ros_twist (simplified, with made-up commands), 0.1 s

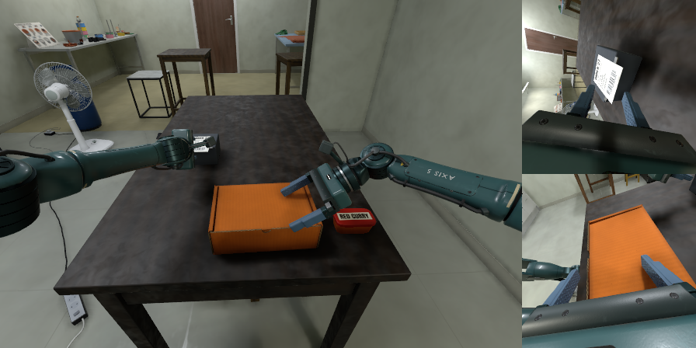R 498 -95 97, -5 84 -54, 100 2 -5, 110. L 787 183 97, 89 0 -46, -46 0 -89, 50. Base. Head -3 36. Camera 116 -5 466, 81 -4 -58, -6 -100 0

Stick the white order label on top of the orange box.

right_twist: {linear: {x: 0.000, y: 0.000, z: 0.000}, angular: {x: 0.00, y: 0.00, z: 0.00}}
right_gripper: {position: 0.110}
left_twist: {linear: {x: 0.068, y: 0.000, z: -0.006}, angular: {x: 0.00, y: 0.00, z: 0.00}}
left_gripper: {position: 0.050}
cmd_vel: {linear: {x: 0.000, y: 0.000}, angular: {z: 0.00}}
head: {pan: 0.00, tilt: 0.00}
